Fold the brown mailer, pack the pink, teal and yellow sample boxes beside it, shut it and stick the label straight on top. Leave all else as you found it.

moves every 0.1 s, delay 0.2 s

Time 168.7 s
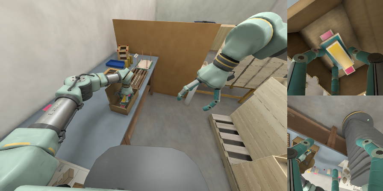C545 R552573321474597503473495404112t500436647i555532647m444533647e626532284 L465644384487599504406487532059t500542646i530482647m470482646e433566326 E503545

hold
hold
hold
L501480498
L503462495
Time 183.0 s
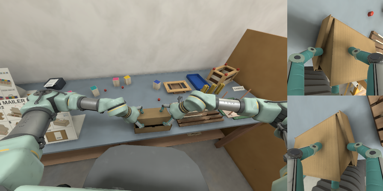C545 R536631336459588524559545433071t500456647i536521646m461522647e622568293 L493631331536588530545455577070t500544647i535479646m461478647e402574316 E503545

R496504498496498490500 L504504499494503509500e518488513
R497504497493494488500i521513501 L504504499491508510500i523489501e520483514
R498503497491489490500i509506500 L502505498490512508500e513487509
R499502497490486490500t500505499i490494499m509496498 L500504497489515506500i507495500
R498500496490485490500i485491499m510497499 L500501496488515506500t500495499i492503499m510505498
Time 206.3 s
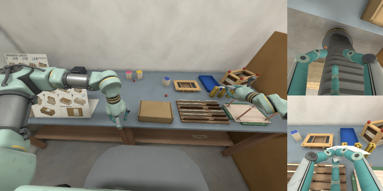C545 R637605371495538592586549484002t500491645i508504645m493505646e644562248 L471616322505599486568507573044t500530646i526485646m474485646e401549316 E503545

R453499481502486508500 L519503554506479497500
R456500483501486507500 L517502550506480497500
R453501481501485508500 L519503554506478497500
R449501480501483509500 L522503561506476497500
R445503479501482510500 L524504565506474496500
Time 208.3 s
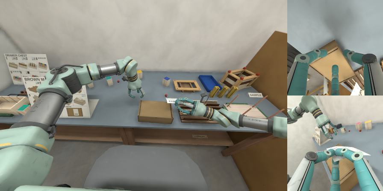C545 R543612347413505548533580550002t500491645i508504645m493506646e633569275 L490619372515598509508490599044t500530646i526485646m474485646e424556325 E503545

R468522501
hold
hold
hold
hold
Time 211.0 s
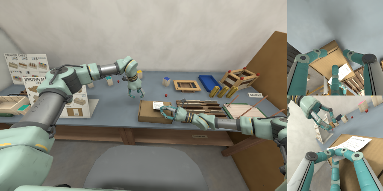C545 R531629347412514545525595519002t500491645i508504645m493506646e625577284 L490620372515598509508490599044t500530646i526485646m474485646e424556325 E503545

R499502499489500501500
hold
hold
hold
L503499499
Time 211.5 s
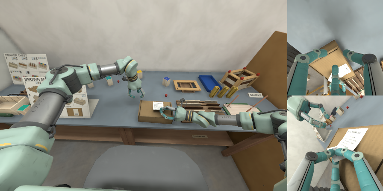C545 R531631347412520542524597503002t500491645i508504645m493506646e624573287 L490620372515598509508490599044t500530646i526485646m474485646e424556325 E503545

L520502498500500502500
L540505497501500504500
L556508496501500506500
L562508496501500507500
L563508496501500507500
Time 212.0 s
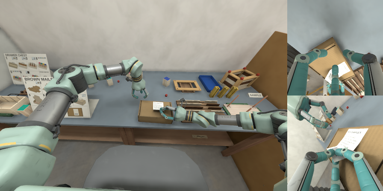C545 R531631347412521542524597503002t500491645i508504645m493506646e625573287 L501621372511599509508490599044t500530646i526485646m474485646e436556327 E503545

L561509495501500506500
L553517495501500505500
L541526496501500504500
L524528497
L511522498
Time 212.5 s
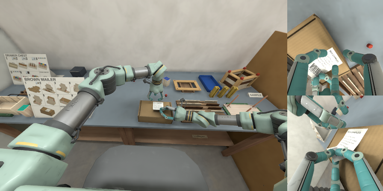C545 R531631347412520542524597503002t500491645i508504645m493506646e624573287 L526629371501599510509490599044t500530646i526485646m474485646e465559326 E503545

L502515499
L499509499
hold
Lm500500501
L499504499i500500501
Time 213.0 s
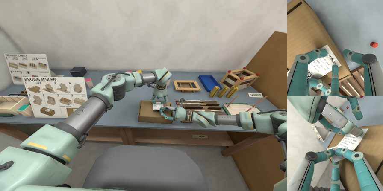C545 R531631347412520542524597503002t500491645i509504645m493506646e624573287 L528634371501599511509489599044t500530646i526485646m474485646e470563325 E503545

hold
hold
R499498500m502498499 Lm499499501
R499496501i499500500m501499500 Li500500501
Rt500499500i501500500m499500500
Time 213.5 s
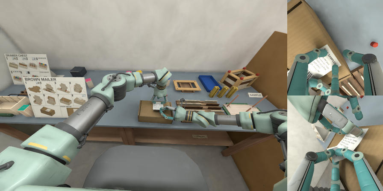C545 R531631347412520542524597503002t500491645i508504645m493506646e624573287 L528634371501599510509490599044t500530646i526485646m475486646e471563325 E503545

Rt500498500i502501500m498501500 Li499500502
Rt500496500i503502500m497502500 Lm498499502
Rt500495500i504503500m496503500
Rt500494501i505504501m492504501
Rt500495501i505504501m491504501 Lm498498501
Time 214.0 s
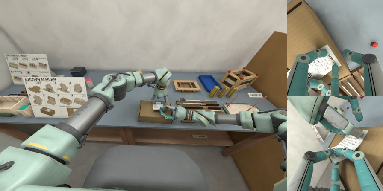C545 R531630348412520542524597503010t500486645i512506645m490508646e624573288 L528634371501599510509490599043t500530646i526485647m474485647e471563325 E503545

R501499499t500496501m491503501
R506499496i502502501m493501501
R515499491m494499501 Li500500501
R527498484m495498500
R539497480m496497500
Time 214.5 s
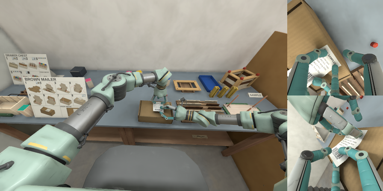C545 R533630347412520542524597503023t500482646i516509646m483513647e625572286 L528634371501599510509490599044t500530646i525484647m474484647e471563324 E503545

R550490482m496496500 Li503500501
R559483487m496495500e523477470 L497503499
R563478491e522476468 L497500499i504500500m497500501
R560479494m500498500e519484468 L497495499m498501500
R540485495m502499499 L497491499
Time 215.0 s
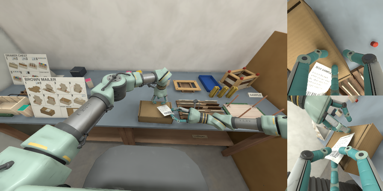C545 R557625341412520542524597503024t500482646i516509647m479508647e634564275 L528634371501599510509490599043t500530646i525485647m474484647e470563325 E503545

R520492497 L497488494499499500500
Rm503500500 L497491475492500501500i499500500m501500500
Rm503501500 L496496460486500501500
L497504464487500501500
Rm502501500 L497508479
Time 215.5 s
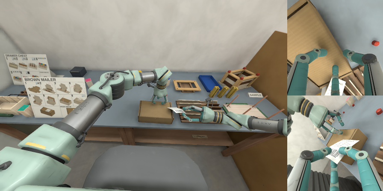C545 R565623340412521542524597503022t500482646i516509647m482508646e637562268 L527632362500600501509499600045t500530646i526485647m473485647e468561325 E503545

Rm502501500 L498511492
L499509497
hold
hold
L499499498
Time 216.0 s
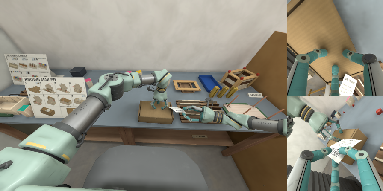C545 R565623340412520542524597503021t500482646i516509647m484510646e637562268 L527635360500600497509503600044t500529646i526485647m474485647e467563325 E503545

L499495498
L499491498t500501501
Rm499500500 L498488494t500501501
L496490476
L495495461
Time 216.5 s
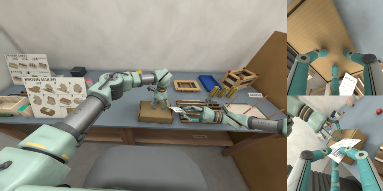C545 R564623340412520542524597503021t500482646i516509647m484510646e637562268 L527633358500600497509503600045t500530647i526485647m474485647e467562325 E503545

Rm499500501 L496502464t500499500
L497508480
L498511493
L499511499
hold
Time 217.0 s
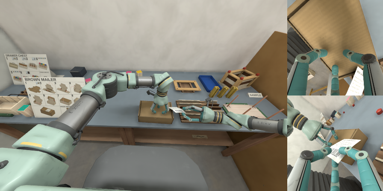C545 R565623340412520542524597503022t500482646i516509647m483510647e638562268 L526634349500600497509503600044t500530647i526485647m474485647e461562327 E503545

L499504498t500501500
Rm501499499
Lt500503501
hold
L499503498t500503501
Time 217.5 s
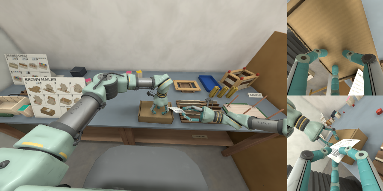C545 R565623340412520542524597503021t500482646i516509647m484509647e637562269 L526635349500600498508502600043t500528646i526485647m474485647e461563327 E503545

hold
hold
R508484489t500493500i506503500m494504500 L499494498t500504502
R515472480t500484500i513508500m484510499 L497484498
R515472481t500485500i513508500m482511499 L486470499
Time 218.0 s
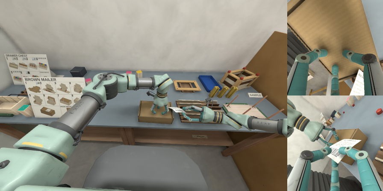C545 R566621338412521542524597503027t500478646i519511647m481511646e638561267 L526635349500600497509503600044t500530647i526485647m474485647e461563326 E503545

R507483487m484510499 L473461499t500499500
Rm489506499 L455464499t500498499e456479505
L442472500e445484503
Ri501500500m498501500 L434480501e441489500
Rm501499501 L433481501
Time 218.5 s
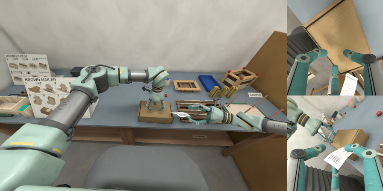C545 R569615335412521542524597503059t500465646i530518647m462522645e641557260 L514623349500600497509503600044t500530647i526485647m474485647e447554329 E503545

Rm503498501 L434482499
Rm505497501 L434482499
Rm505497501 L433482499
Rm505497501 L433483500
Rm504498500 L433483501
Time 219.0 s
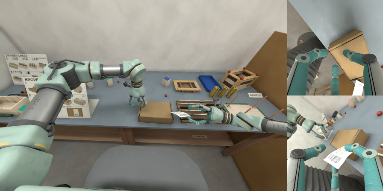C545 R569615335412520542524597503056t500465646i530517647m467519647e641557260 L483615350500600497509503600044t500530647i526485647m474485647e421549325 E503545

Rm504498500 L437484500
L455488500
L476493499
hold
hold
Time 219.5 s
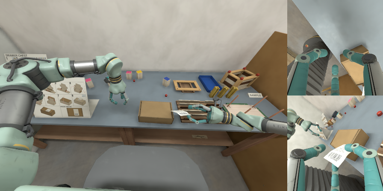C545 R569615335412521542524597503053t500465646i530517647m471517647e642557260 L464610350500600497509503600044t500530647i526485647m474485647e403545317 E503545

hold
Rm499500500
R499498499
R496494500503504497500m499501500 L508502506502500498500
R492487501507510493500m499501500 L525508519504500496500
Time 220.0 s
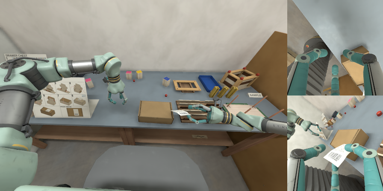C545 R569616335412521542524597503053t500465646i530517647m471517647e641557260 L463610350500600497509503600044t500530647i526485647m474485647e403544317 E503545

R488483502511514490500 L538513529505500494500
R485483503511514489500 L540513531506500494500
R484485504510513490500 L535512528505500494500
R484487503508511491500 L529510523505500495500
R485492502505507494500 L522507517504499496500
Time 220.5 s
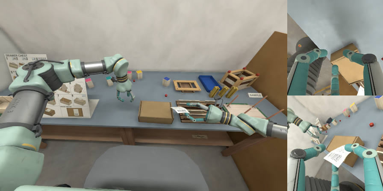C545 R565610337423524559536593510054t500465646i530517647m470518647e643559252 L477615361507600503509497600044t500530647i526485647m474485647e413550322 E503545

R486496502503504496500 L516505512503499497500
R487497504 L512503509502500497500
R487498505502501499500 L510503508502500498500
R486497504 L510502508502500498500
R485497503e497507513 L510503507502500498500
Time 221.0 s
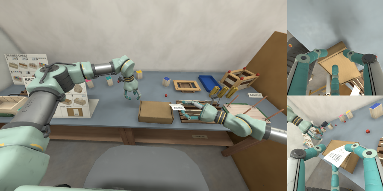C545 R560608339429525566542590511054t500465646i530517647m470518647e643565251 L485618367511599506508493599044t500530647i526485647m474485647e419553324 E503545

R486497503501501499500e496499516 L509502507502500498500
R487497505e496494519 L509503507502500498500
R487498505501502498500e495494520 L509502508
R477499509m499500500 L508502506501500498500
R464501515
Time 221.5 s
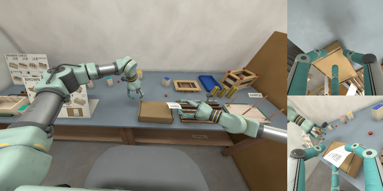C545 R555608341430525567543589512054t500465646i530517647m470518647e642565256 L489619371514599509508490599044t500530647i526485647m474485647e423555325 E503545

R450505519
R444510518
R453510512
R472506505
Rm501500500
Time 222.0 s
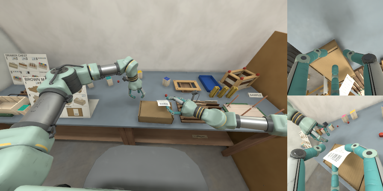C545 R536611348430525567544589512054t500465646i530517647m469518647e632564278 L491620372515598509508490599044t500530647i526485647m474485647e424555325 E503545

hold
hold
hold
hold
hold
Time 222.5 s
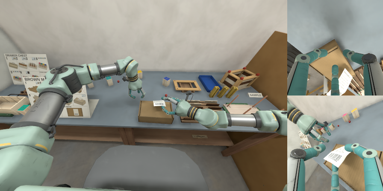C545 R534611349431525567544589512054t500465646i530517647m470518647e631564281 L491619372515598509508489599044t500530647i526485647m474485647e424555326 E503545

L499499499
hold
hold
R499505500501501500500
R499512502501502501500
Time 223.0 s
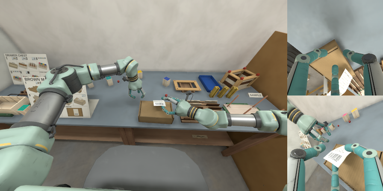C545 R534611349430525567544589512054t500465646i530517647m470518647e631564281 L491619372515598509508490599044t500530647i526485647m474485647e424555326 E503545

R499518503501503502500m500499499
R500518504500503502500
R499516502497501499500
R497512499494500495500
R496510497492499492500
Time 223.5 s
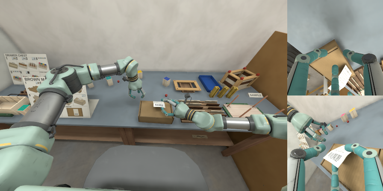C545 R534619350432525569543590510053t500465646i530517647m470517646e629570281 L491619372515598509508490599044t500530647i526485647m474485647e424555325 E503545

R495509497491499490500m500501501
R496509497491499490500
R496509497490499490500
R497510497490499491500
R497509497491498491500
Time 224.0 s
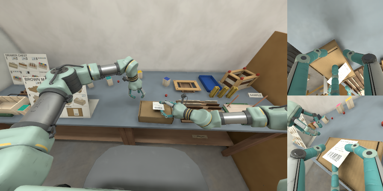C545 R533624349436543563555584499054t500465646i530517647m470518647e625561288 L491619372515598509508490599044t500530647i526485647m474485647e425555325 E503545

R498506498494499493500
hold
hold
R499499498
hold
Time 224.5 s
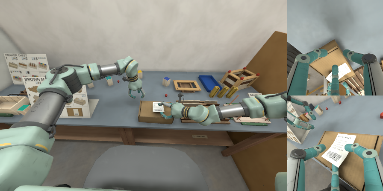C545 R532626349439552559561579494054t500465646i530517647m470518647e621553294 L491619372515598509508490599044t500530647i526485647m474485647e425555325 E503545

L503499499500500501500
R499499499500499500500 L520502499499500503500
L540506500498500505500
L556508500497500506500
R500499500500499500500 L563509500497500507500
R500499499 L563509499497500507500
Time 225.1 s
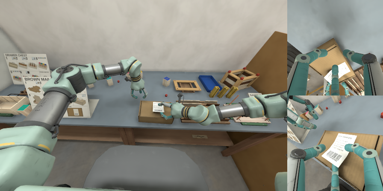C545 R532626348438552559561579495054t500465646i530517647m470518647e622554294 L499621372511599508508491599044t500530647i526485647m474485647e438555328 E503545

R499499499500499500500 L561511499497500507500
L552518496497500505500
L541526493498500504500
L524527493
Rm500499500 L510523496
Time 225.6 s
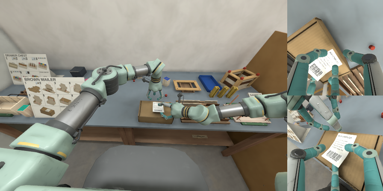C545 R532627348437552558561579495054t500465646i530517647m470518647e621554294 L525628371501600502509498600044t500530647i526485647m474485647e471559324 E503545

L501516498
L498511499
L498506498
Rm499500500
Lm501500500
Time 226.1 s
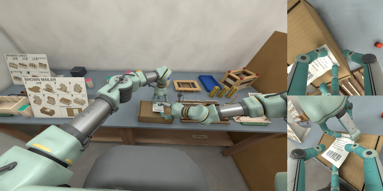C545 R532627349437552558561579495053t500465646i530517647m470517647e621554294 L529635371500600502509498600044t500530647i526485646m474485647e478564322 E503545

hold
Li500499501
hold
R499499500499500499500m499500499
R498499500495499496500
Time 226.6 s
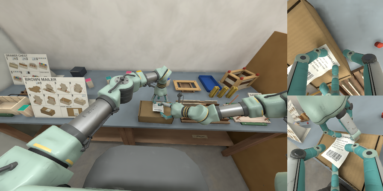C545 R532627349437552558561579495054t500465646i530517647m470517647e621554294 L529635371500600502509498600044t500530647i526486646m474485646e478564322 E503545

R497500500490499493500 Li500498501m501499501
R496500500487499491500m499500500e475464520
R496500500486499491500 Li499498501
R496500500486499491500
R497500500486499490500
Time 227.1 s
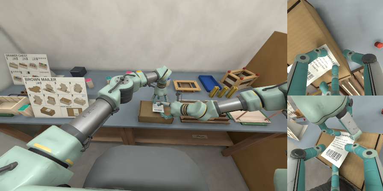C545 R531628349441562551567573488054t500465646i530517647m470518646e614543300 L529635371500600502509498600044t500530647i526485646m474485646e478564322 E503545

R497501499487500490500e465466517 Li499498502
R497501500488500490500e471476513
R497501498489499491500m501500500e479485509
R497501497489499491500e478487509 Lm502500501
R497500496491499493500e482489507
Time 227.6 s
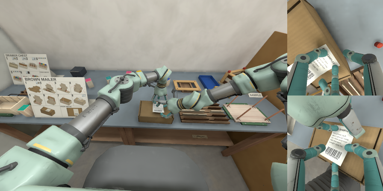C545 R531629349451580536577558475054t500465646i530517647m469517646e602530306 L529635371500600502509498600044t500530647i526485646m473485647e478563322 E503545

R497500496494499495500e487493505
Re493497503
R499500499
hold
hold
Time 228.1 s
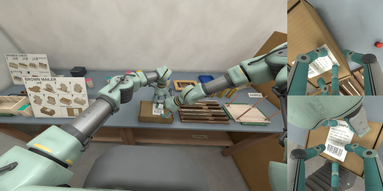C545 R530629347456585528581551471054t500465646i530517647m470517646e598527308 L529634371500600502509498600044t500530647i526485647m474485647e478563322 E503545

R510489489506497498500
R521479480512495496500 L498505498
R532472475517493494500e560513460 L498502498
R538474475518493493500e563518453 L498497498
R542478477518492493500e558521449 L498493498i500497500
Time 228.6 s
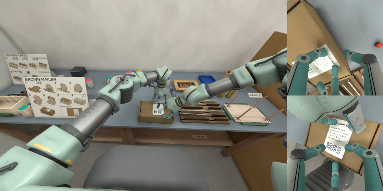C545 R535626344458584534583551478054t500465646i530517647m470517646e610529300 L529635371500600502509498600044t500530647i526485647m474485647e478563322 E503545

R544481478518492493500e554523444 L498489495500500500500
R543483479517492493500e548519442 L496490480498500500500i500500499m500500499
R541484480516493493500 L493493462496500500500i500502499m499500499
R529488484512495495500 L493500460495500500500
R515493491 L494506474
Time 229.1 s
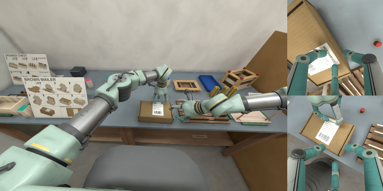C545 R554616334461576552590544503054t500465646i530517647m470517646e632538276 L528632366500600500509500600043t500530647i525484647m475485647e471561324 E503545

L497510489
L498511498i501500500
L499508499
hold
L499501497
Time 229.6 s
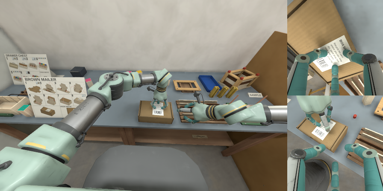C545 R559615332462574555591541507054t500465646i530517647m470517646e636539270 L527635360500600497509503600043t500528646i526485646m474485646e468562325 E503545

L499497497t500503501
L499493498
L499489497t500502501
L498489484
L496492465t500499500
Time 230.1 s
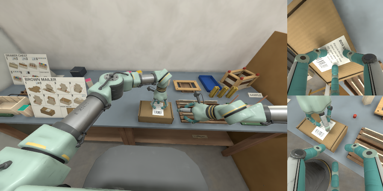C545 R559615332462574555591541507054t500465646i530517647m470517646e636539269 L527634360500600497509503600044t500530646i526485646m474485646e467561325 E503545

L495499461t500499500
R499498498 L496506473
L498511489
L499512497
L500509499
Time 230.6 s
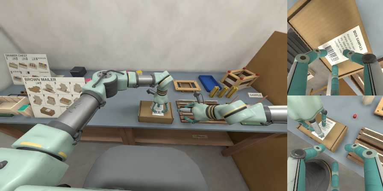C545 R559615332462574555591541507054t500465646i530517647m470517646e636539270 L526634349500600497509503600044t500530647i526485646m474485646e461562327 E503545

hold
hold
Lt500502501
Lt500503501
hold
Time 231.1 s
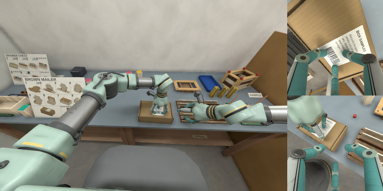C545 R559615332462574555591541507054t500465646i530517647m470517646e636539270 L526635350500600498508502600043t500528646i526485646m474485646e461562327 E503545

hold
L499495498t500504502
L496485498e499495501
L485471498e487485504
L470460499t500499500e469478505
L451461498500500500500
L439467498t500498499
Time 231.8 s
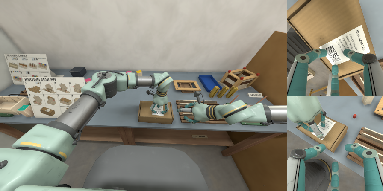C545 R559615332462574555591542507054t500465646i530517647m470517646e636539269 L522628349499600497509503600045t500532647i526485646m474485646e456558327 E503545

R498499499 L431476498
L430478499
L429479499
L430478499
L429479498
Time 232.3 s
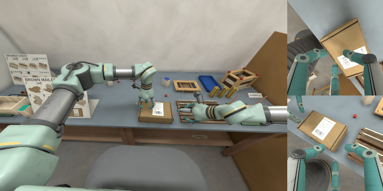C545 R559615332462574555591541507054t500465646i530517647m470517646e636540269 L495617349500600497509503600044t500530646i526485646m474485646e429550327 E503545

L433480498
L452486498
L475492499
hold
hold
